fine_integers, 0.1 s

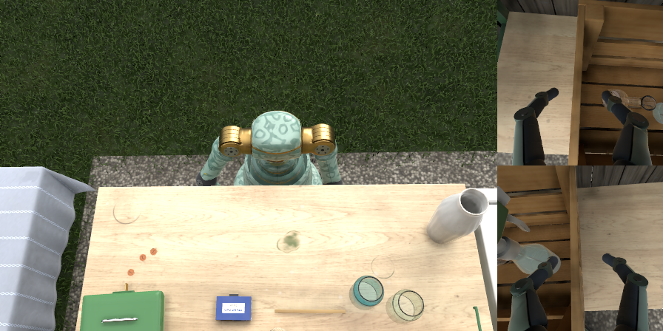R 454 -135 454, 69 0 -72, 0 -100 0, 48, tips 0 -30 96, 0 29 97. L 521 258 454, 57 0 -82, 0 -100 0, 46, tips 0 29 97, 0 -28 97. Camera 877 10 2382, -41 -7 -91, -2 100 -7
45361,-13544,45437,29152,17,11702,4757,0,-2952,9633,0,2895,9658,52127,25802,45419,-29950,-60,-9467,4648,0,2910,9657,0,-2828,9721

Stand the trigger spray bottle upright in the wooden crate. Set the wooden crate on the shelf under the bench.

42138,-14659,48034,29172,36,11690,8320,0,-4915,9629,0,4942,9655,49023,27023,48151,-29953,-74,-9473,8320,0,4837,9665,0,-4885,9718
